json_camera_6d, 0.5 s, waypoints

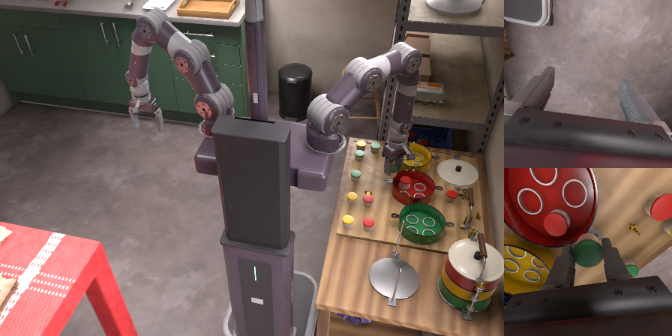R 548 4 1882, 6 74 67, -85 39 -35, 41. L -410 -168 1915, 5 75 66, -96 -14 23, 94. Base. Camera 1396, -5 -74 -67
{"right": {"position": [0.548, 0.004, 1.882], "rotation": [0.520, 0.549, -0.654, -0.852, 0.388, -0.352], "gripper": 0.041}, "left": {"position": [-0.410, -0.168, 1.915], "rotation": [-0.268, 0.651, -0.710, -0.962, -0.142, 0.234], "gripper": 0.094}, "base": [0.000, 0.000, 0.000]}

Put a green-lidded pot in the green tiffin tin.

{"right": {"position": [0.595, 0.117, 1.741], "rotation": [0.492, 0.562, -0.665, -0.869, 0.365, -0.334], "gripper": 0.038}, "left": {"position": [-0.410, -0.167, 1.914], "rotation": [-0.268, 0.652, -0.709, -0.962, -0.142, 0.234], "gripper": 0.094}, "base": [0.000, 0.000, 0.000]}
